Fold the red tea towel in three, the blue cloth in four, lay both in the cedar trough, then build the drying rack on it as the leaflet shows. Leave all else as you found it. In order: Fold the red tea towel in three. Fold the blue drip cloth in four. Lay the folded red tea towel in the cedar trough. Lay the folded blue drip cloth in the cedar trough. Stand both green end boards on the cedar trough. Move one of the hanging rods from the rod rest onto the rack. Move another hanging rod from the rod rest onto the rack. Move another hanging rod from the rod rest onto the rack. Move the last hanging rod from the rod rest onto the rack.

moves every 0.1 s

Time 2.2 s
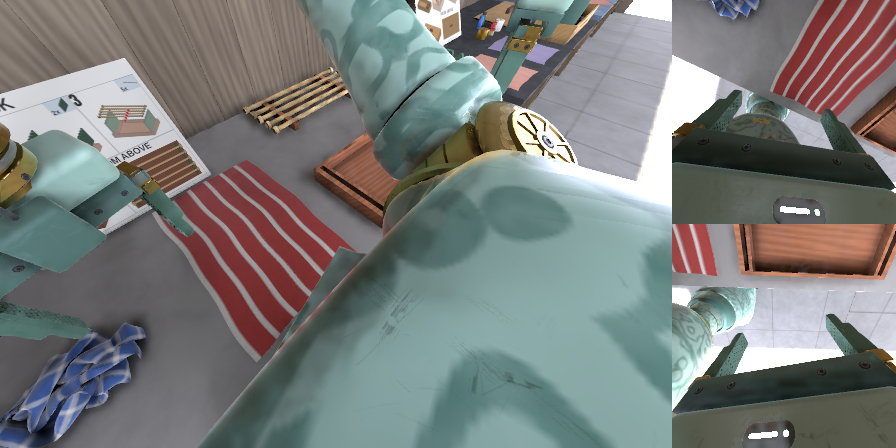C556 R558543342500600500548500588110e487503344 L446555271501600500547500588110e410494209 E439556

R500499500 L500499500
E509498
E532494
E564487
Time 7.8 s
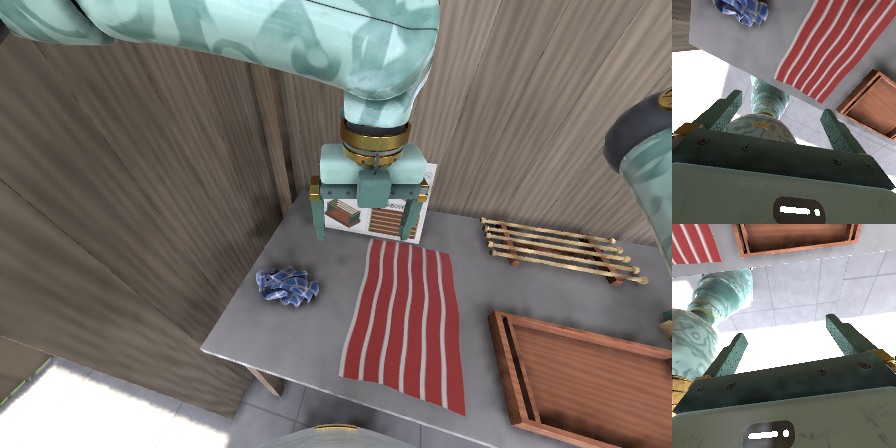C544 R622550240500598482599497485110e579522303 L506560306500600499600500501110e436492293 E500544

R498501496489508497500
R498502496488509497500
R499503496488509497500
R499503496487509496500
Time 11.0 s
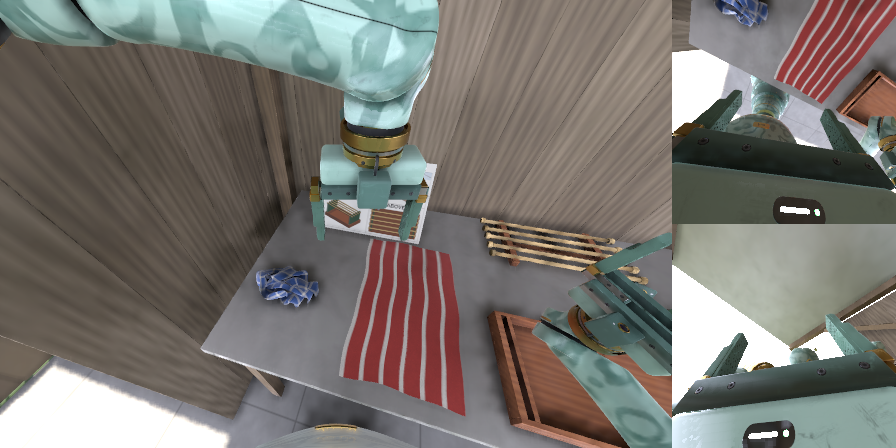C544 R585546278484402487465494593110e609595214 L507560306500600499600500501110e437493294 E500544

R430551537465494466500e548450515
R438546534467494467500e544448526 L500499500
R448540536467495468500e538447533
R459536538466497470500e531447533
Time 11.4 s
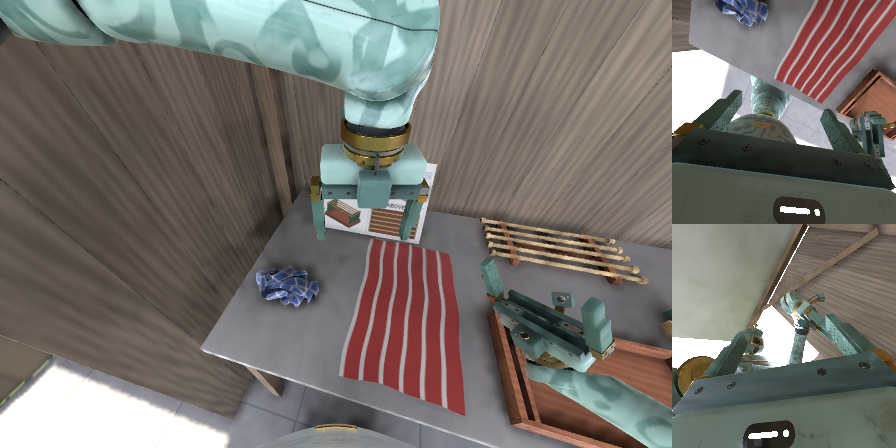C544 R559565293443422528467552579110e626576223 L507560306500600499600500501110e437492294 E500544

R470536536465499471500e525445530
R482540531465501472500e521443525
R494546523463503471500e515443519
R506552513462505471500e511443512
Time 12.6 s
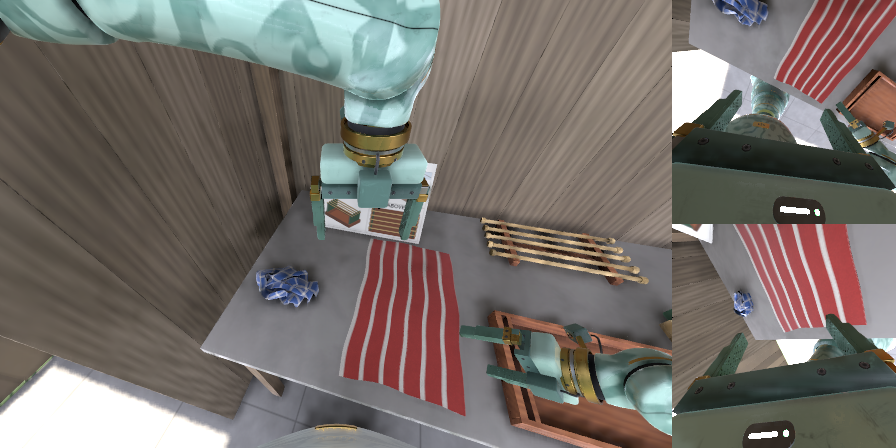C544 R566624284442572537562569463110e635531232 L507560306500600499600500501110e437492293 E500544

R483531464492474487500e501532504
R479528468496470488500
R477525474499467489500
R477523478501466491500
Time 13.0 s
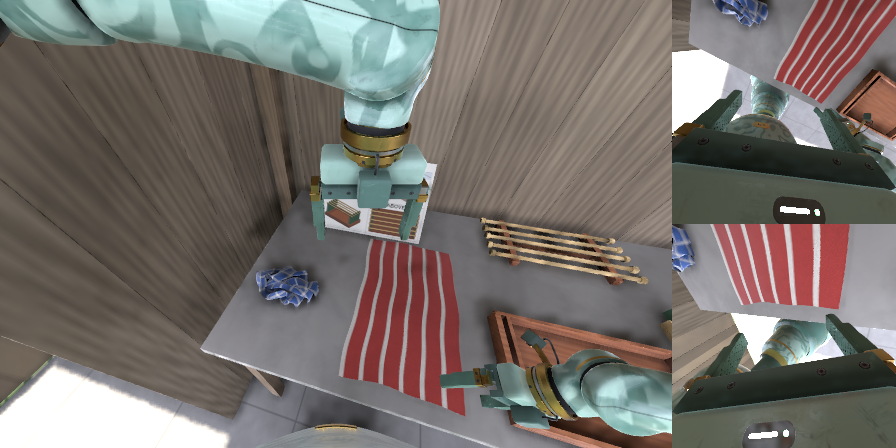C544 R559637271447584509584554489110e635546235 L507560306500600499600500501110e437492294 E500544

R479520482503466492500
R481517486504466492500e490538517
R483514489505467492500
R485512493506468493500
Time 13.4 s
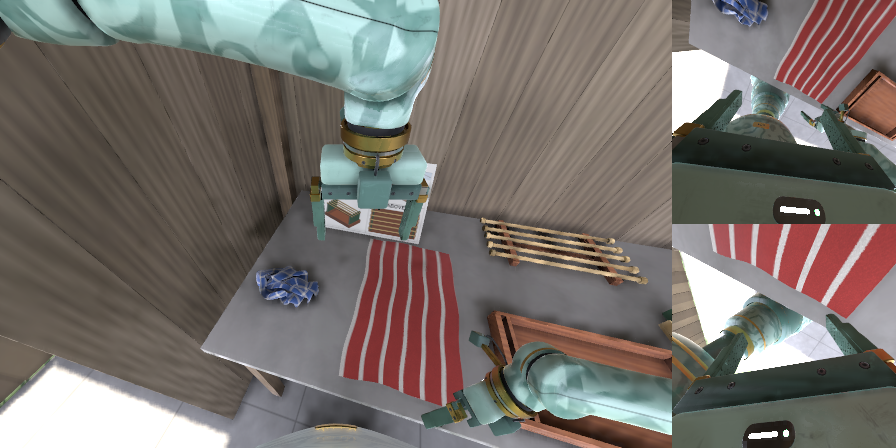C544 R551645265457590491584543533110e631562241 L507560306500600499600500501110e437492294 E500544

R487510496506469493500
R489508499506471493500
R490506502507472494500
R490505504507474494500
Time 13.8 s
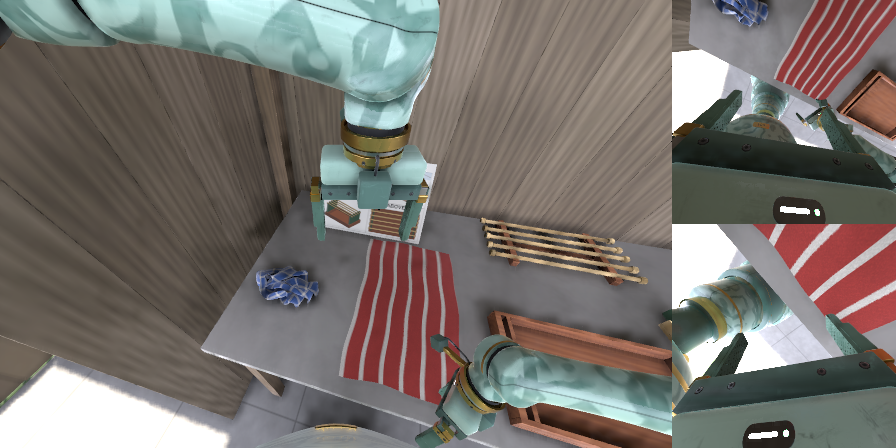C544 R546649264472595484565531569110e625573248 L507560306500600499600500501110e437492294 E500544

R490503505507475494500e483523514
R491502507507477494500e483522513
R492501508507478495500e484518512
R492499509507480495500e484515513
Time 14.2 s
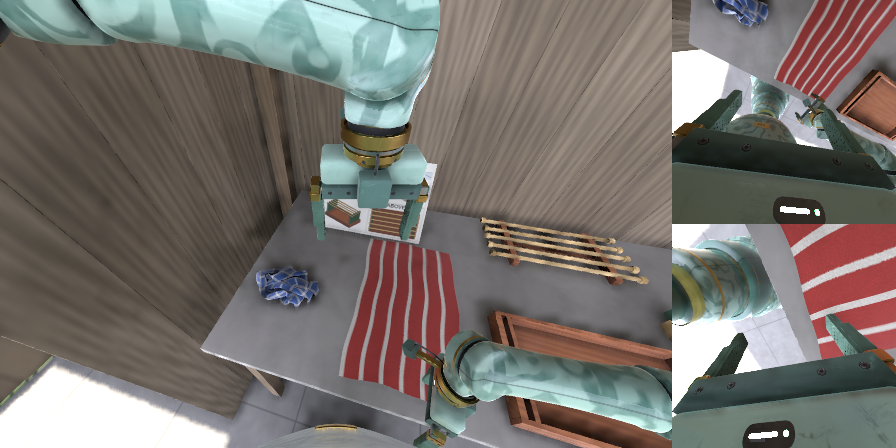C544 R542650267485598486539519590110e618582254 L507560306500600499600500501110e437492293 E500544

R492498510507482495500e485513512
R493498510507484495500e486512511
R494498509506485496500e487510509
R494497508505487496500e488508508
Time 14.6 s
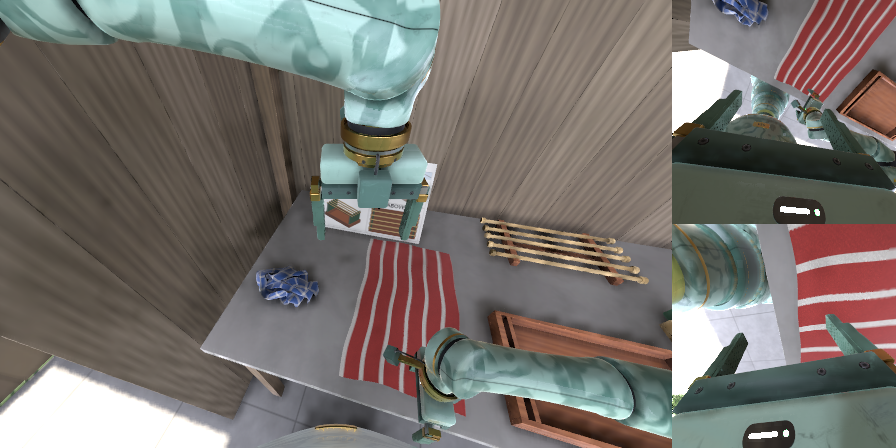C544 R539650271494600493517508598110e612586258 L507560306500600499600500501110e437492293 E500544

R494497508504489497500e489507507
R495497507504491497500
R496497506504492498500
R496497504503494498500
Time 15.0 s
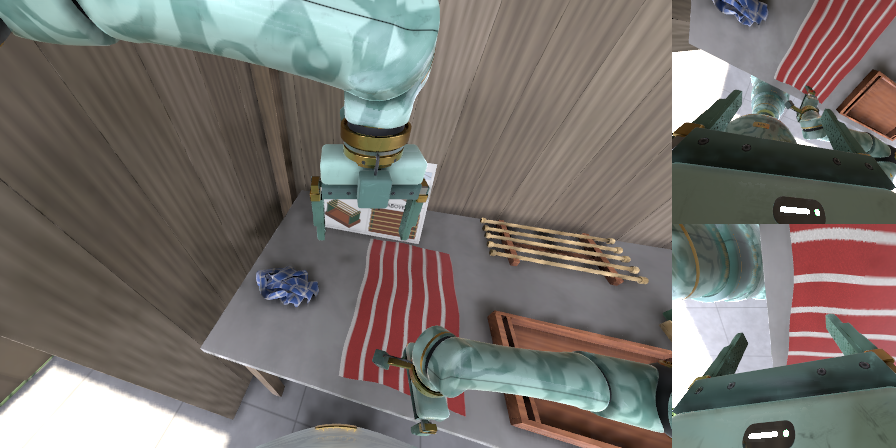C544 R537649274499600498503502600110e608589261 L507560306500600499600500501110e437492293 E500544

R498498503502496499500
R499498502
R499498501500499500500
hold
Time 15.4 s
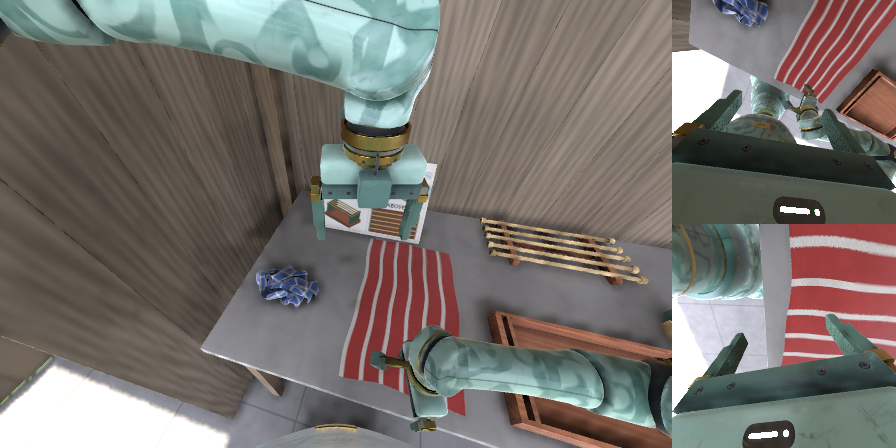C544 R536648275500600500499500600110e607589262 L507560306500600499600500501110e437492294 E500544

hold
R500499499
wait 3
R500498499
hold
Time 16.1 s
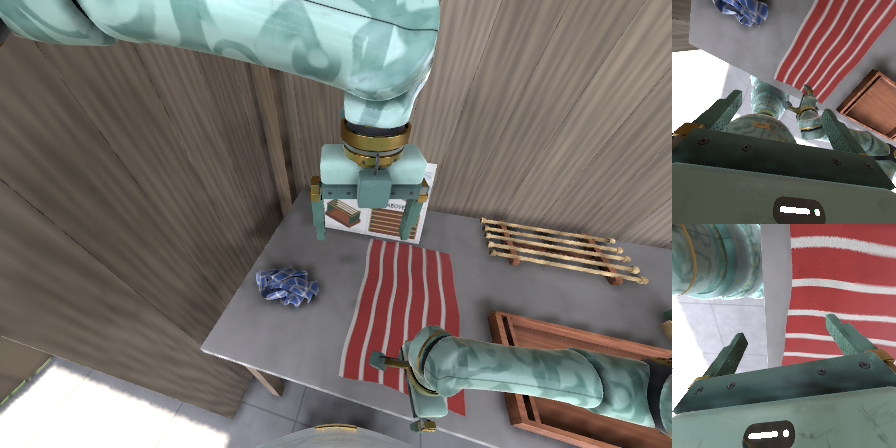C544 R536648275500600500499500600110e607589262 L507560306500600499600500501110e437492293 E500544

hold
hold
R500499500500500500494 L495514494500508500494
R500499500500500500487 L490530489500516500487
L486538486500520500500
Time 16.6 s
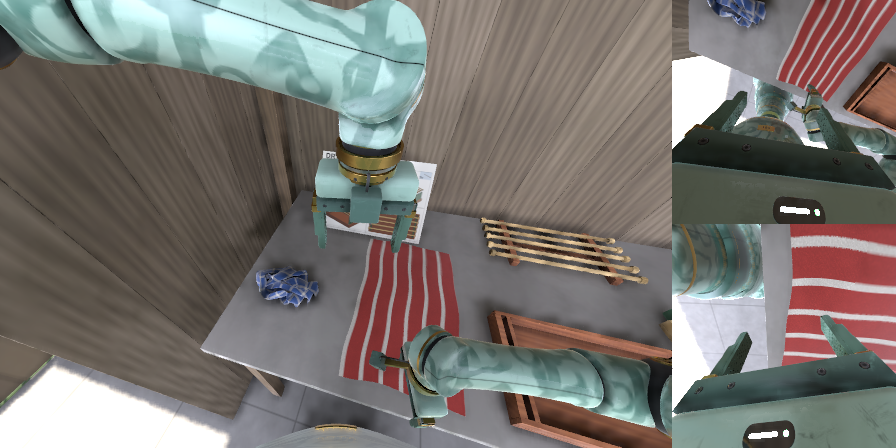C544 R536648275500600500499500600097e607589262 L505566304500600499599500490097e434496296 E500544

R499499500500500500494 L486537486500520500494
L487537485500520500500
R500499499500500500494 L487537486501519500494
L487538486500519500500
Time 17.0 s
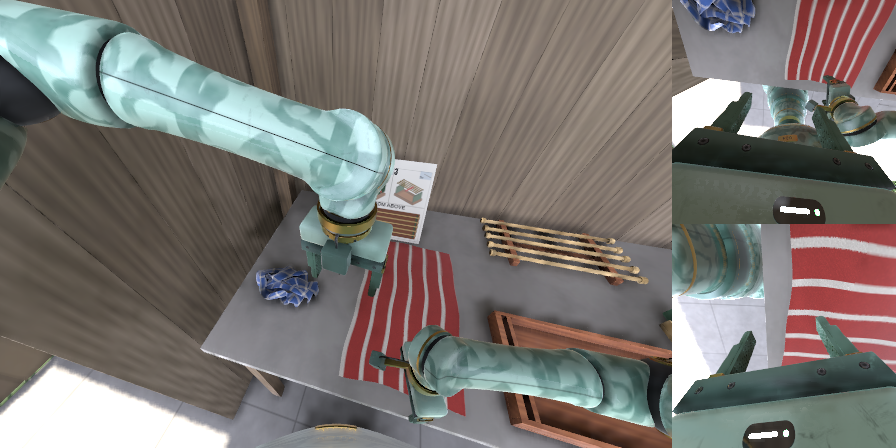C544 R536648275500600500499500600085e607589262 L499582298500600500593500462085e430506301 E500544

R500499500501500499493 L487538486500520500493
R500499500 L487537486500520500500
R500499500500500500494 L487537486500519500494
R500499499 L487537486500519501500
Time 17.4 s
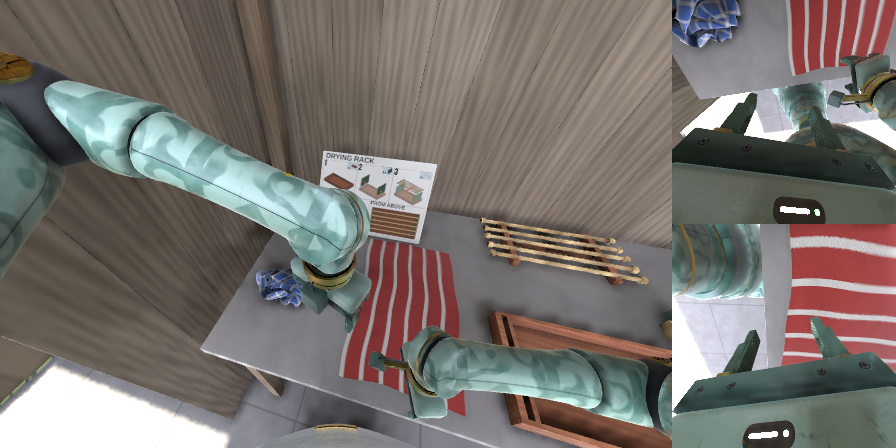C544 R536648275500600500499500600072e607589262 L494598293500600499578499438072e427518305 E500544

R500499499500500500494 L487537486500519501494
L487537486500520500500e492535505
R500499500500500500493 L486537486500520500493e493537503
L486537486501519500500e494537501
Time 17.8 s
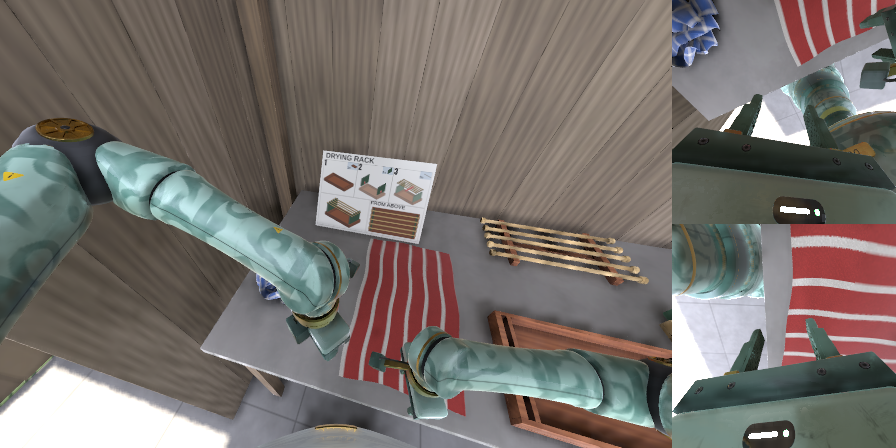C544 R536648275500600500499500600059e607589262 L488614287500600499557500418059e425532307 E500544

R500499500500500500494 L487537486501519500494e493534500
L487538486500520500500
R500499500500500500494 L487537486500520500494
L487537486500519500500
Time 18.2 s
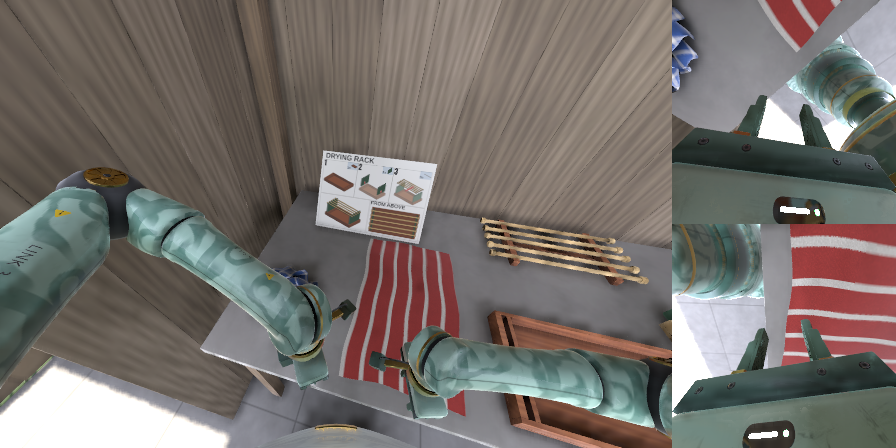C544 R536648275500600500499500600047e607589262 L483630281500600500532500405047e422546307 E500544

R500499500500500500493 L486537486500519500493
L486537486501520500500
L487534487501518500500
L492521491500511500500
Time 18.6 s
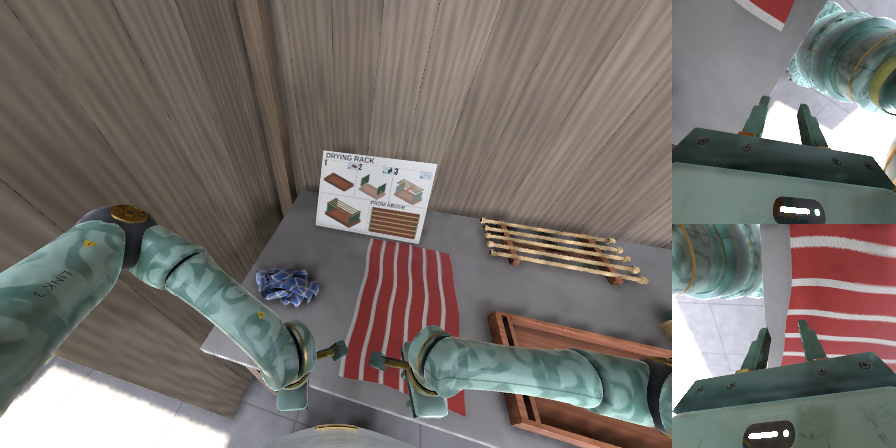C544 R537648275500600500499500600040e607589262 L478646275500600500505500400040e419559304 E500544

L497507497500504500500
L500500500
hold
L500499499500500500500
hold
L500498500
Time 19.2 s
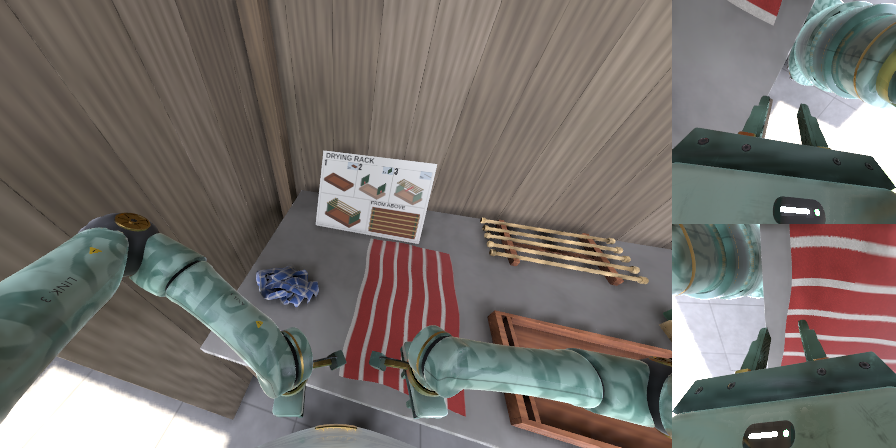C544 R537648275500600500499500600040e607589262 L477648275500600500501500400040e419560303 E500544

hold
L500498500
hold
hold
B501499495
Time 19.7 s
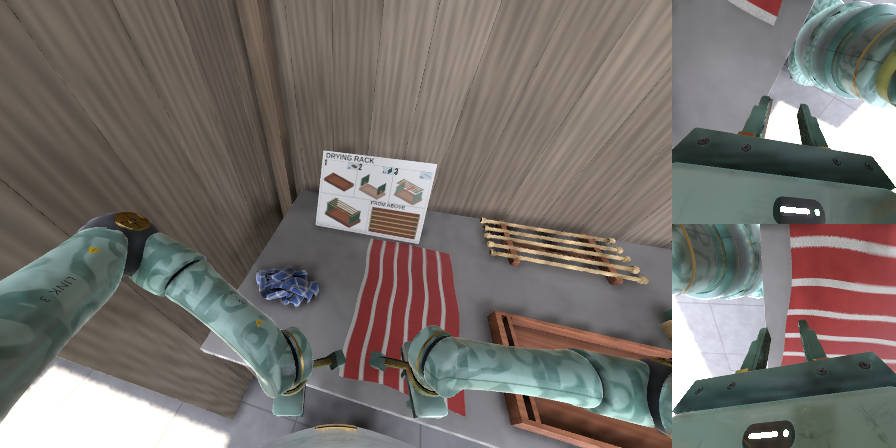C544 R537648275500600500499500600040e607589262 L477648275500600500501500400040e419560303 E500544

B504494482
B507488465
B510483449
B512481439
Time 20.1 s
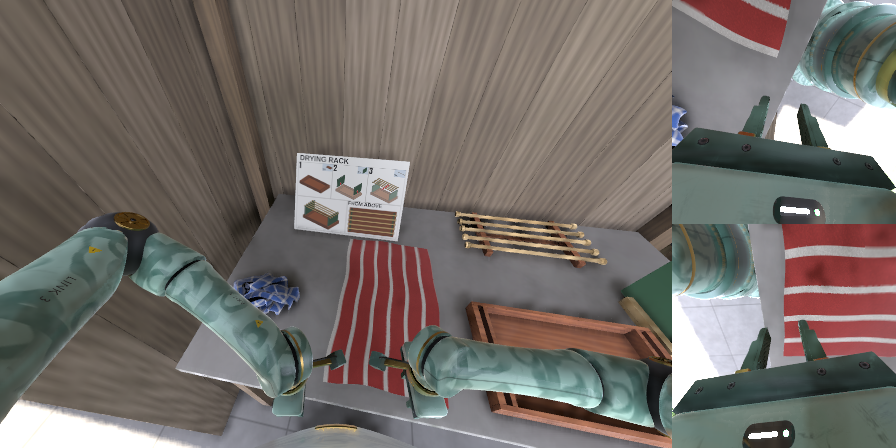C544 R537648275500600500499500600040e605589264 L477648275500600500501500400040e416560301 E500544

B513480437
B512481443
B510485455
B506491472
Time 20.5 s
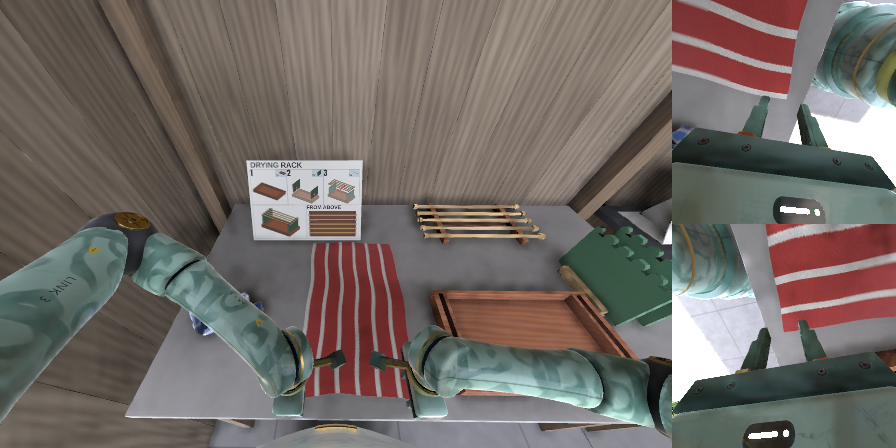C544 R536648275500600500499500600040e606589263 L477648275500600500501500400040e417560302 E500544

hold
hold
hold
hold
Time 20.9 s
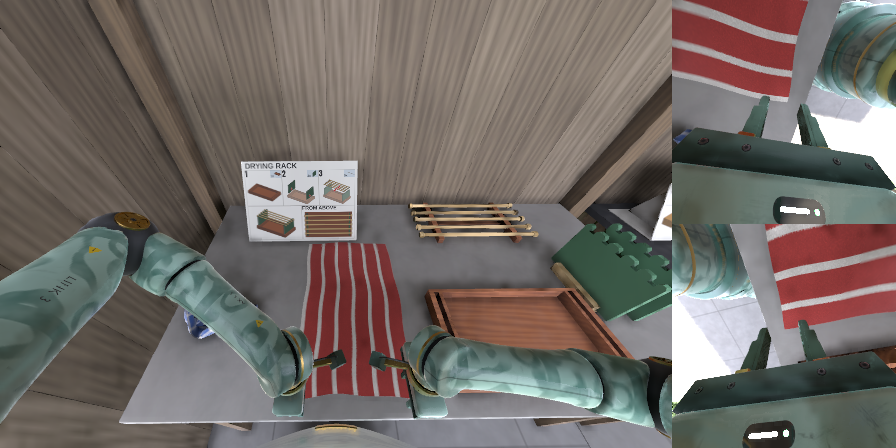C544 R537648275500600500499500600040e608589262 L477648275500600500501500400040e419560303 E500544

hold
R503515501501499500500 L499515498501499500500
R505530501502498500500 L498531496502498500500
R506534501 L498535496501498500500e498533487
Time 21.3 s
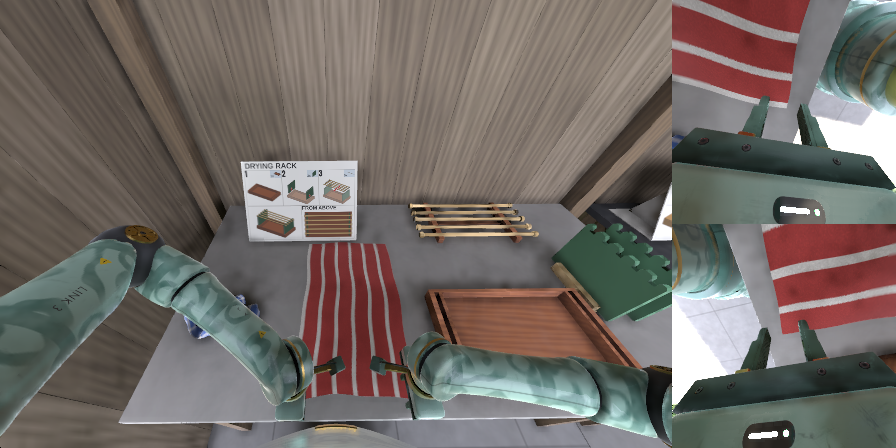C544 R538656276500600501497499600040e607591260 L477656274500600502503502400040e420565302 E500544

R504528501501498500500 L499528498501499500500e494531485
R502516501 L499516499e494520489
hold
hold
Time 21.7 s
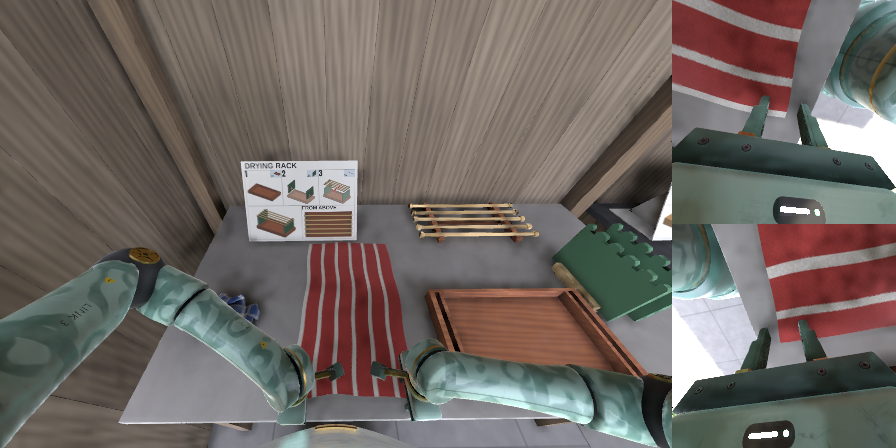C544 R539662276500600502496498600040e607592258 L476662274500600502503502400040e418573298 E500544

R500499499
hold
hold
R500499500 L500500499
R500501500 L500501500
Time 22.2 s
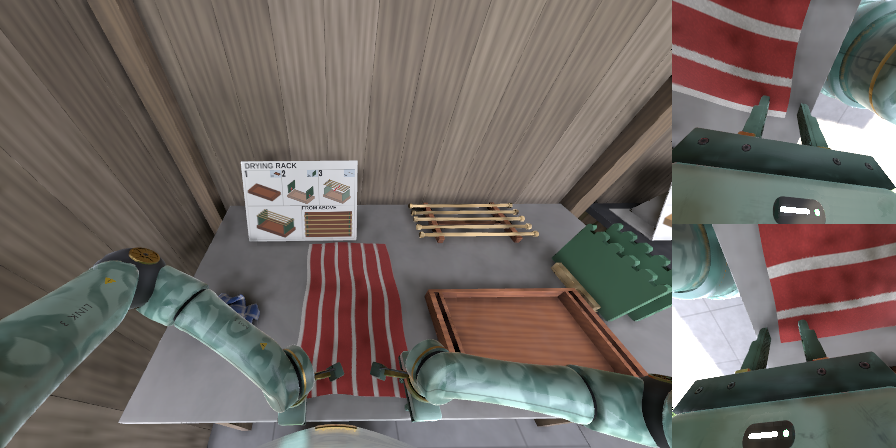C544 R539662276500600502496498600040e607592258 L476662273500600502503502400040e418573297 E500544

R500502500 L500502500
R500502500
R500501500 L500501499
R500501499 L500502500
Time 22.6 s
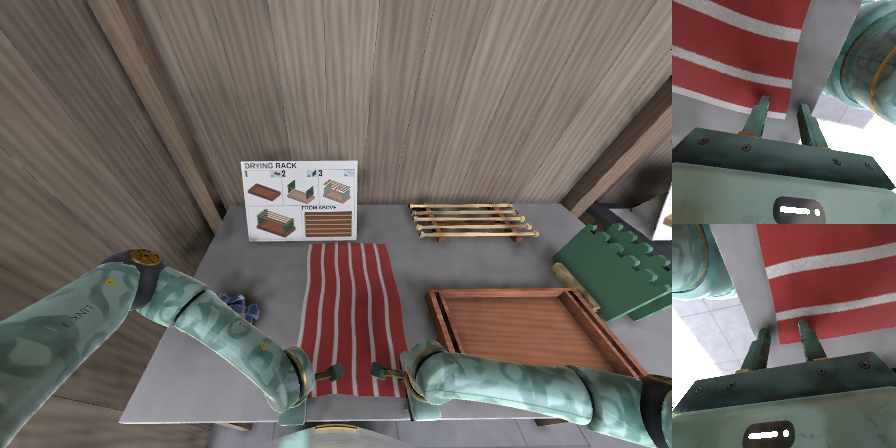C544 R539663276500600502496498600040e607592258 L476663273500600502503502400040e418574297 E500544

R500502499 L500502500
R500502500 L500501500
R500501500 L500501500
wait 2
R500502500
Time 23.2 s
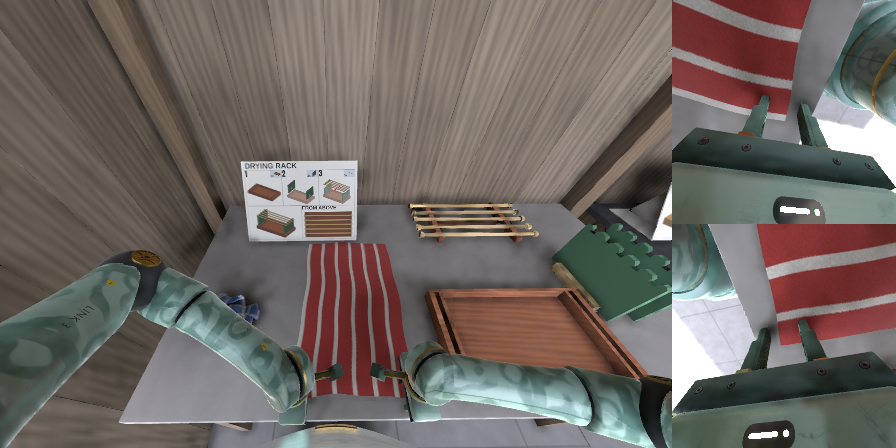C544 R539664276500600502496498600040e606593258 L476664274500600502503502400040e418574297 E500544

R500502500501500501500
hold
hold
hold
R500502500499500500460 L500501500500499500460
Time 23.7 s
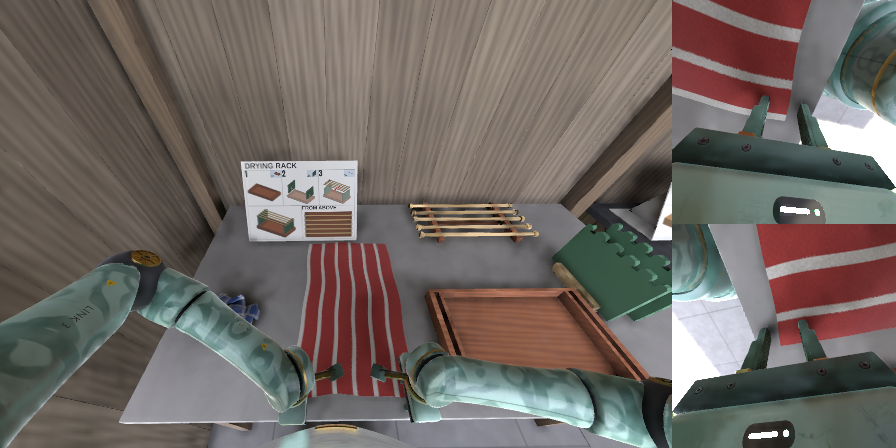C544 R539664276500600503496497600040e607593257 L477664274500600502503502400040e418574297 E500544

hold
hold
hold
hold
hold
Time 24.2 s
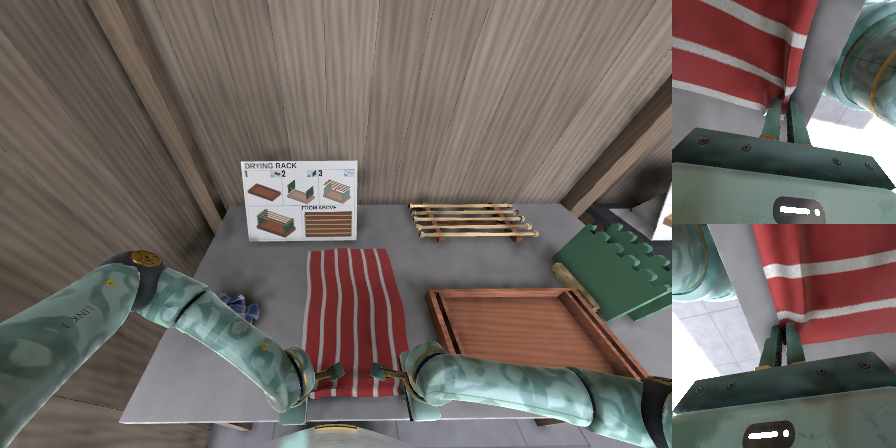C544 R538664276499600503496497600008e607593257 L477664274500600502504502400010e418574297 E500544

R501491500498500499500 L499490501499500501500
R501478502497501499500 L500477503498500501500
R500466505495501500500 L501466505495500500500
R500460506493500500500 L500460505493500500500
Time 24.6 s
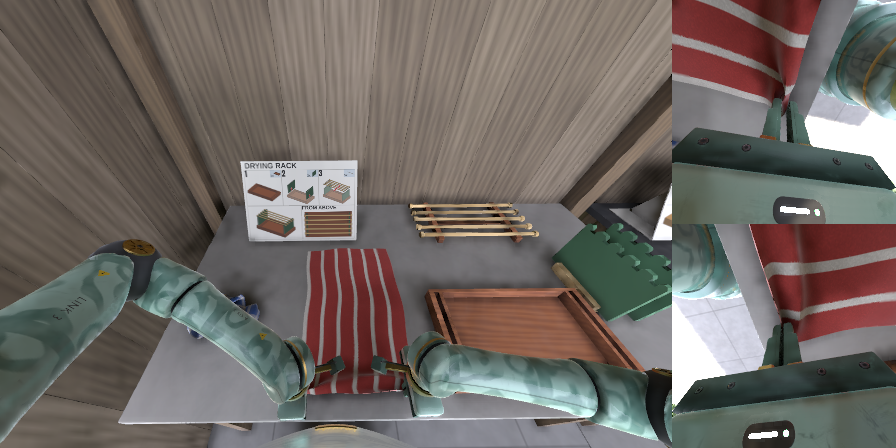C544 R538656277499600499497501600002e608590260 L477656275500600499504499400009e417569299 E500544

R500456506491500499500 L500456506491500500500
R500453506490500499500 L501454506490500500500
R500452506489500499500 L501453506490500500500
R500452506489500499500 L500452506490500500500
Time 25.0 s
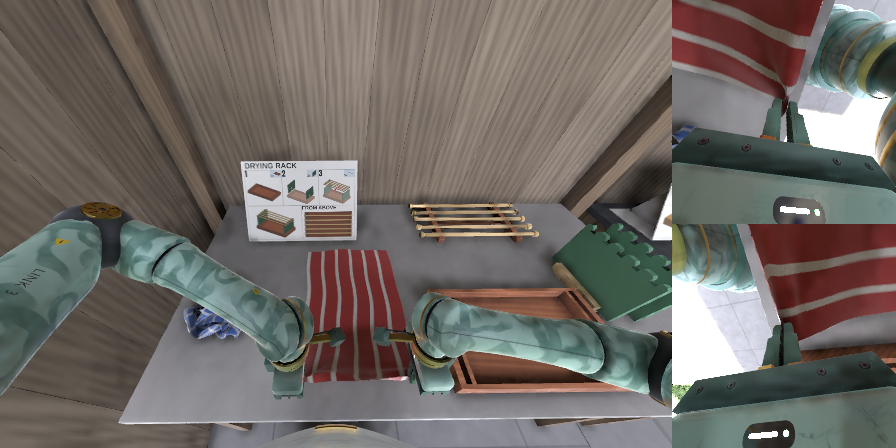C544 R538638279500599486497514599002e608582270 L477637277501599486504486401002e413554303 E500544

R500452507490499499500 L500452506490499500500
R500455506490499500500 L501455505490500500500
R500470503493500500500 L501471503493500500500
R500487501 L501488501
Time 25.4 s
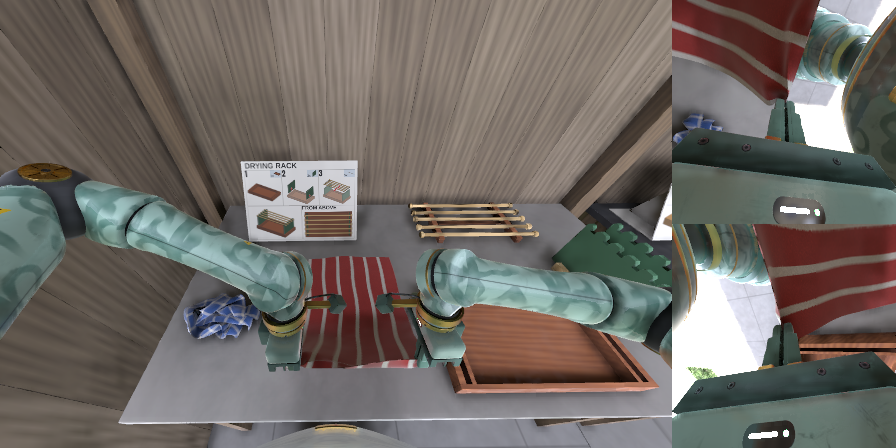C544 R538621282500597475496525597003e608571280 L477621279501597474504474403002e410541304 E500544

hold
hold
hold
hold
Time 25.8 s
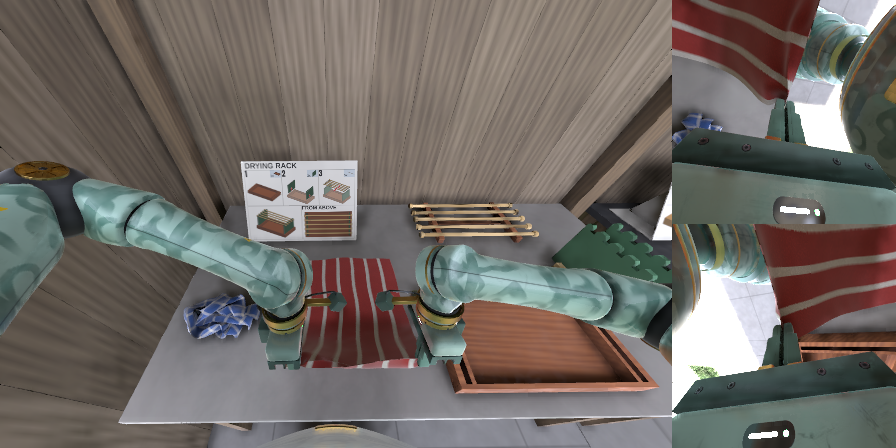C544 R538621282500597474496526596003e608571280 L477620279501596474504474404002e410541304 E500544

hold
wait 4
R501487518504500500500 L500486518504500500500
R502474536507500500500 L501473536507500500500
R502467545508500500500 L502466545508500501500
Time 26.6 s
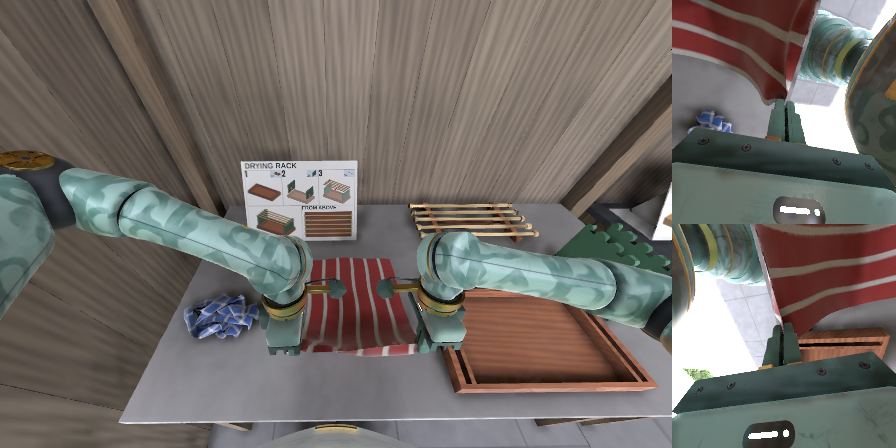C544 R539616289500598479496521598003e608567283 L477615287501598479504479402002e409536304 E500544

R502467545508500500500e496480513 L502467545508500501500
R503467545509500500500e496482511 L503466545509500501500
R503467544509500500500e495482511 L502467544509500500500
R502467544509500500500 L502467544509500500500
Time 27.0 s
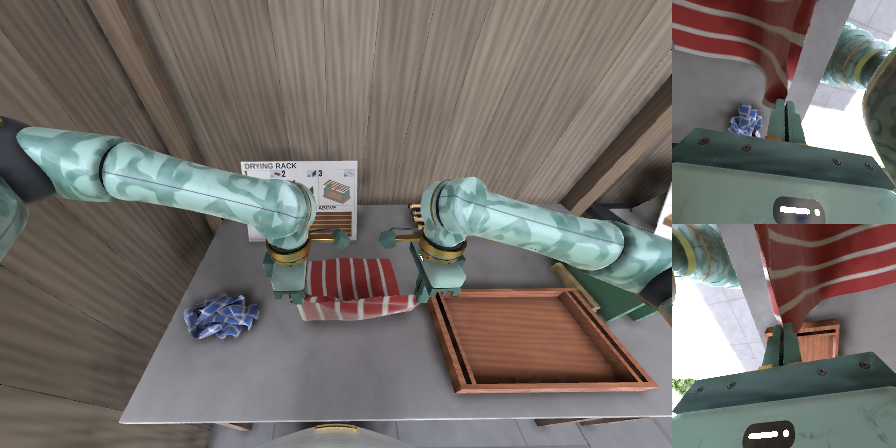C544 R540602308500600490496510599002e606558288 L478602305500600490504490401002e410526303 E500544

R502467545509500500500 L502467544510500500500
R502467545510500500500 L502466544510500501500
R503469545510500501500 L502468544509500501500
R502480546510500501500 L502479546509500501500
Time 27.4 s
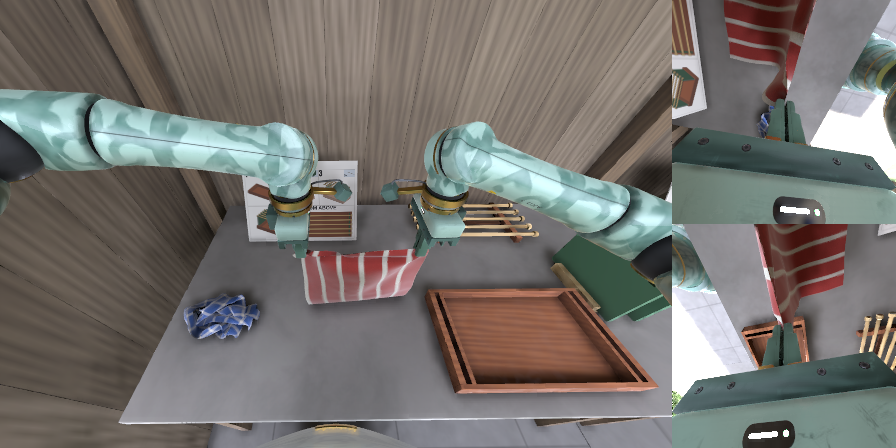C544 R541589327499600503496497600002e603551292 L479589324500600503504503400002e412519302 E500544

R501494547509500500500e485511508 L500494547509500501500
R499514545509500500500e483526505 L499514545510500500500
R498530542510500500500 L498529543510500500500
R498537540510500500500 L497537541510500500500
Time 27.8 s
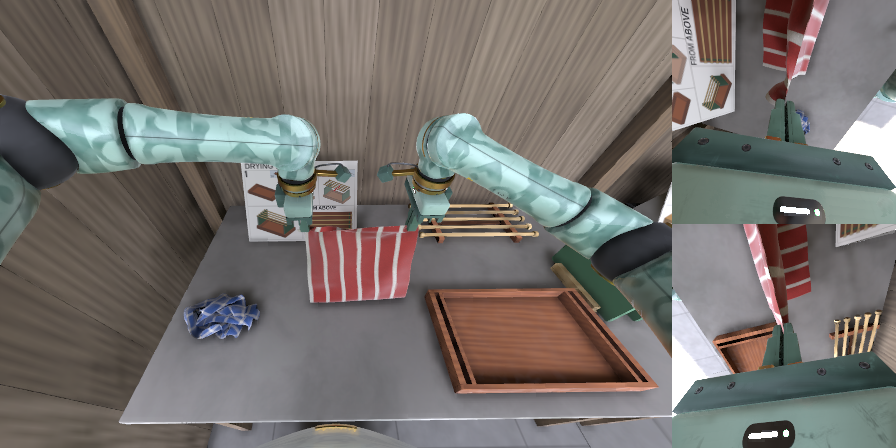C544 R541593345499599515496485599002e596559295 L479593343499599515504515401002e416525304 E500544

R499538540510500500500 L498537540510500500500
R499538540510501500500 L498537539510500500500
R498538540511501500500 L497537539510500501500
R498537540511500500500 L497537540510501501500
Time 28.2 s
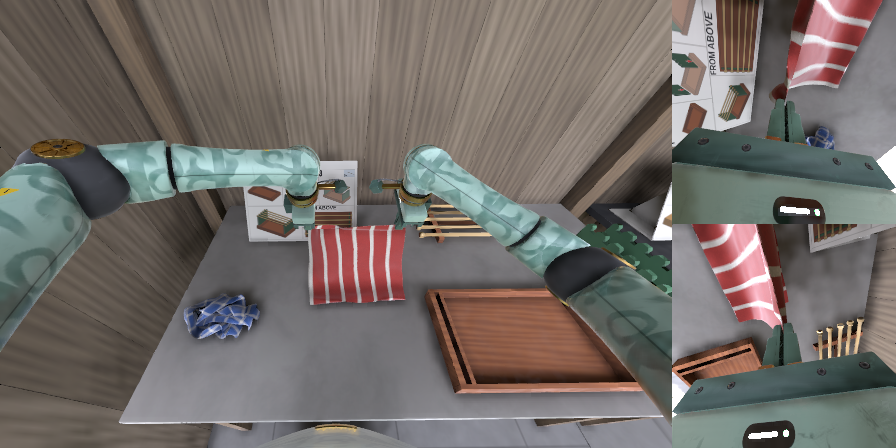C544 R540609362499596526497474596002e587570295 L478608360498596527505527404002e421537307 E500544

R498537540511500501500 L498537540510501500500
R499537540510500501500 L498537539510500500500
R499537540510500500500 L498537539510500500500
R498536540511500500500 L498537540510500500500
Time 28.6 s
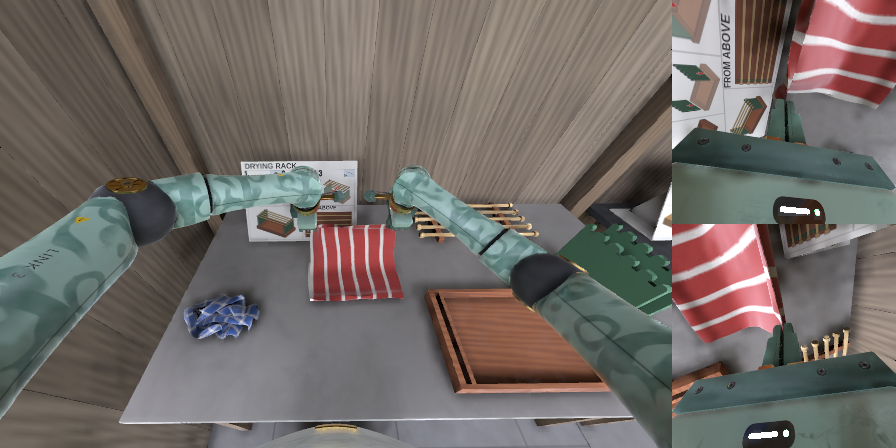C544 R539624379498593538497462593002e577575296 L477624377498592539504539408002e430550307 E500544

R498535534510500500500 L499535534508500500500
R500527503502500500500 L500528503501500500500
R502520470493500499500 L502521470494500500500e488505499
R503516451488500499500 L502516452489500500500e477498500
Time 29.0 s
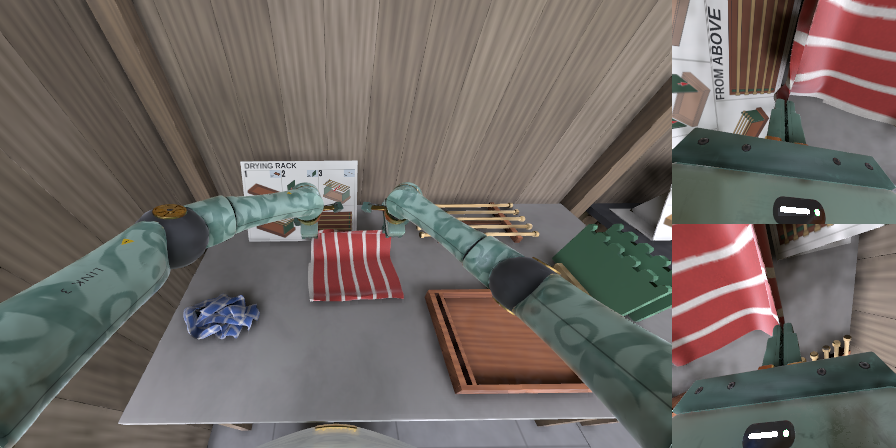C544 R539637379499592538497462592002e575580294 L478636377498592539504539408002e433558305 E500544

R502516448487500500500 L502516448486500500500e480500498
R502518450486500500500 L502519450486500499500e484504498
R502520453486500499500 L502520453487500499500
R501519460489500499500 L501519459489500500500
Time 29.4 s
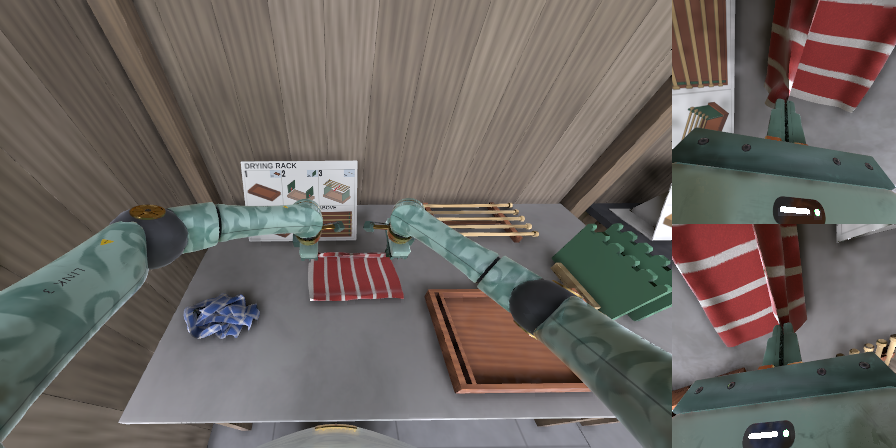C544 R540643362499597523497477597002e580584289 L478643360499597524505524403002e428559305 E500544

R500517466492500500500 L501517466491500500500
R501517470493500500500 L501518471493500500500
R501518473494500500500 L502518473494500500500
R501519474494499500500 L502518473494500500500
